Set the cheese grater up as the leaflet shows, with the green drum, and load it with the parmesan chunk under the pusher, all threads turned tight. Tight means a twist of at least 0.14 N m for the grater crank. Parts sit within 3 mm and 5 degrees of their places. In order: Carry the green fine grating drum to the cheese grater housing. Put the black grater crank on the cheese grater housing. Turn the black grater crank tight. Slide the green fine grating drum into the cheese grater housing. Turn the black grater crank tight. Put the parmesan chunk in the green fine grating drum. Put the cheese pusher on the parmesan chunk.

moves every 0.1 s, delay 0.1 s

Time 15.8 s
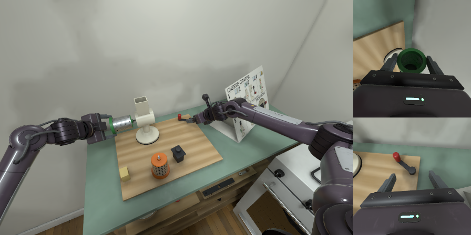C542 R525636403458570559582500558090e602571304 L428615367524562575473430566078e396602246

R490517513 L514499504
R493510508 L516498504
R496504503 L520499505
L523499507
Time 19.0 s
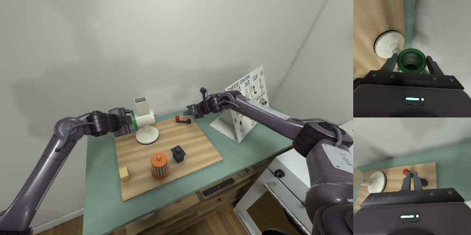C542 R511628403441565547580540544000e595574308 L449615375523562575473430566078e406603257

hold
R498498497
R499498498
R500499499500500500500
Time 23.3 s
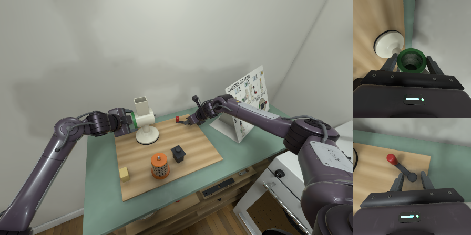C542 R518643404459578547576501564039e591574312 L449615375523562575473430566078e406602257

R500498498500500500468
R500499499
hold
hold
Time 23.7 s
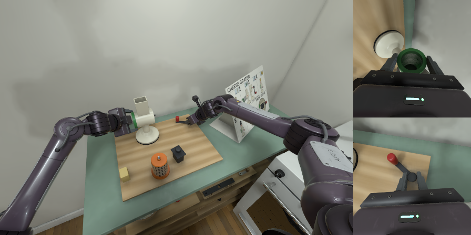C542 R518643404459578547576501564025e591574312 L449615375523562575473430566078e406603257

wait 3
R499486498
R498473496499500501500
R495468485493503508500
R490470472487506517500
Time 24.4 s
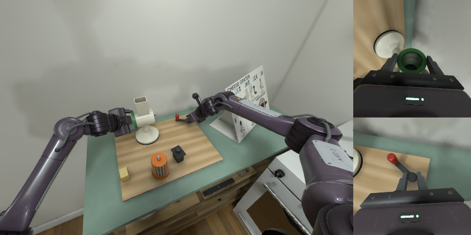C542 R517638404459578547577502564025e591572311 L449615375523562575473430566078e406602257

R486478463482508523500
R484484461479509526500
R481487464478509527500
R478486471478509527500
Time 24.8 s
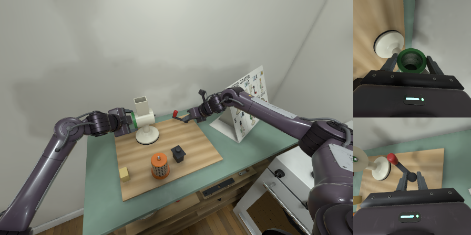C542 R512628390440572534577540550025e599572306 L449615375523562575473430566078e406603257

R476486480478510527500
R474485490478510528500
R471485500479510528500
R469484509479509527500
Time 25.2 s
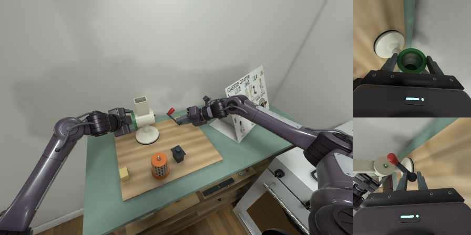C542 R502622382418552523556581519025e601578302 L449615376523562575473430566078e406603257

R470485513480509525500
R472486514482509523500
R475489510486507518500
R478492504491505512500
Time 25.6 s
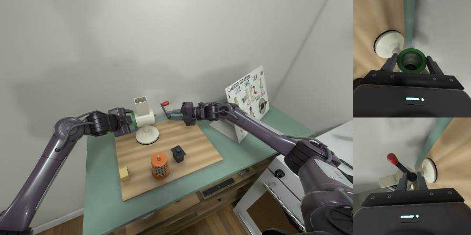C542 R489616387406525524522596485025e593589303 L449615375523562575473430566078e406602257

R483495499496503506500
R489498496
R494499496
hold
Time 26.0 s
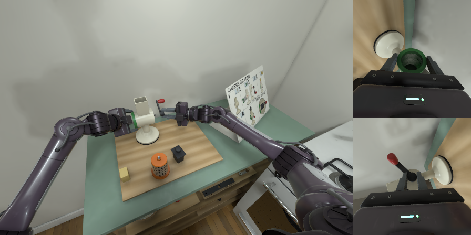C542 R481614388405516526510597476025e588593303 L449615375523562575473430566078e406603257

hold
hold
R499498498
R497498497500499500500
R495498496
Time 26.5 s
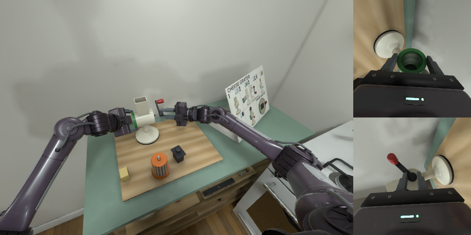C542 R481614388405516526510597476025e587594303 L449615375523562575473430566078e406603257

R494499496
R494499496
R494499496
R494499496
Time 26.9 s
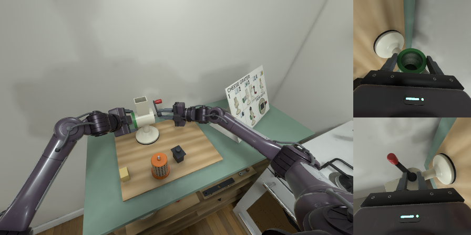C542 R478614387405516525510597476025e587594304 L449615375523562575473430566078e406603257

R494499496
R495499496
R495499496
R494498496
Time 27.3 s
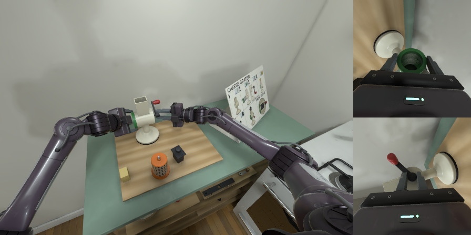C542 R476614386405516525510597476025e586594304 L449615375523562575473430566078e406603257

R494498496
R496499497
R498499497
hold
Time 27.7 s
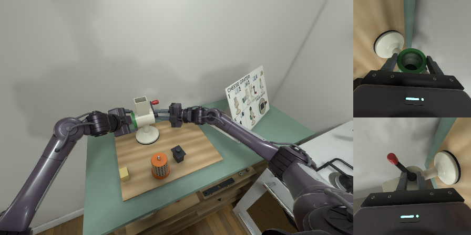C542 R474614386405516526510597476025e585595304 L449615375523562575472430566078e406603257

hold
R498499497494499498500
R498500497488499495500
R498500497481499492500
R498500497475500490500
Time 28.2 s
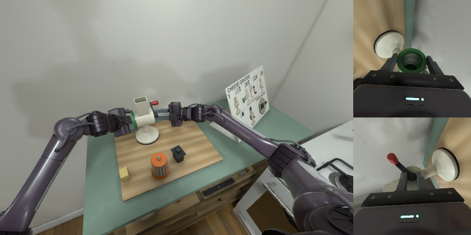C542 R474614386406524523514592464025e584593305 L449615375523562575472430566078e406603257

R499501497470500488500
R499501497468500487500 L501499499
R499501497470500488500
R499500496474500490500
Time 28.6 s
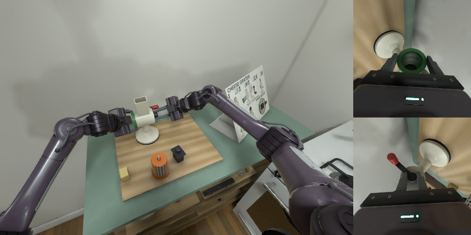C542 R474615385412547507529564429025e576584314 L449615375523562575472430566078e406603257

R499500497480500492500
R499500497486500494500
R499499497490500496500e476480508
R499499497494500497500
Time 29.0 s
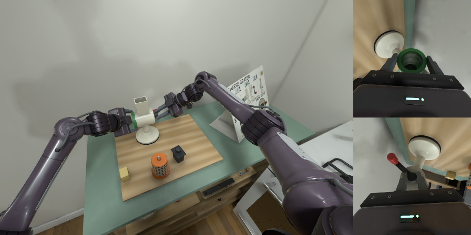C542 R475615385418557492535538414025e564574321 L449615375523562575472430566078e406603257

R499499497497500499500
hold
hold
R499499498500500500513
hold
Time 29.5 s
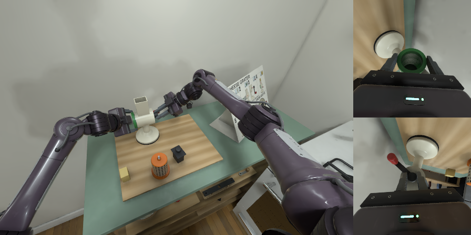C542 R475615385419558490535534413025e561570323 L449615375523562575472430566078e406602257

hold
hold
R500499497
hold
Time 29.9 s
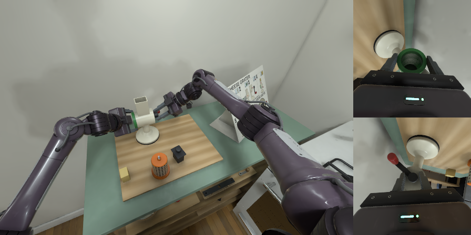C542 R474615385419558490535534413038e560570322 L449615375524562575473430566078e406602257

R502498497
R506494498
R511491499e506490500
R512491498
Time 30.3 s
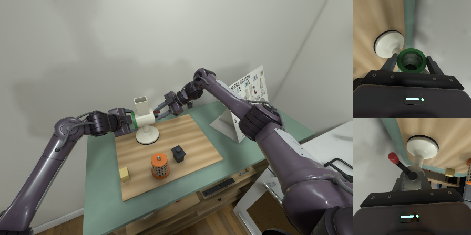C542 R476614385419557490535534413038e561570322 L449615375523562575473430566078e406602257

R509493498
R504496497
hold
hold
